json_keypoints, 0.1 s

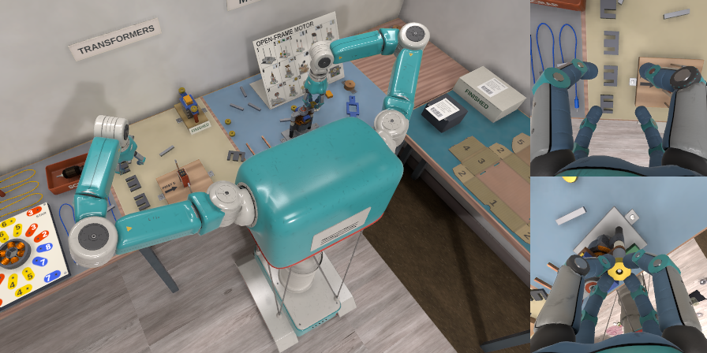R 372 -225 153, 0 0 -100, -100 -8 0, 18, tips 0 -14 124, 16 0 123, 0 17 124, -16 0 123. L 374 461 230, 32 3 -95, 73 -64 22, 60, tips 0 37 123, 37 0 123, 0 -37 123, -37 0 123. Base. Camera -385 391 1128, 47 -26 -84, -47 -88 1
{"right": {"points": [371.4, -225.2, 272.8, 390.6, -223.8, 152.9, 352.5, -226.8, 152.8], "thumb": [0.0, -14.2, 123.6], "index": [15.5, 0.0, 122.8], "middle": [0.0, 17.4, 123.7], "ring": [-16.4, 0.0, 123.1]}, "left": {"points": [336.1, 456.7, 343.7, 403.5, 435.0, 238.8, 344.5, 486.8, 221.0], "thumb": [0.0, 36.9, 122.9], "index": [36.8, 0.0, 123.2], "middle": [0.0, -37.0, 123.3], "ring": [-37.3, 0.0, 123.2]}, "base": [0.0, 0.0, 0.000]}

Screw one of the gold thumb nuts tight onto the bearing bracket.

{"right": {"points": [369.9, -225.8, 272.5, 380.0, -230.0, 152.5, 359.0, -219.9, 152.6], "thumb": [0.0, 1.2, 115.4], "index": [-4.5, 1.0, 111.8], "middle": [0.0, -5.0, 111.8], "ring": [2.6, 1.0, 113.1]}, "left": {"points": [335.8, 456.9, 343.5, 403.2, 435.2, 238.6, 344.3, 486.9, 220.8], "thumb": [0.0, 37.5, 123.6], "index": [37.0, 0.0, 122.8], "middle": [0.0, -37.4, 122.9], "ring": [-37.2, 0.0, 123.1]}}
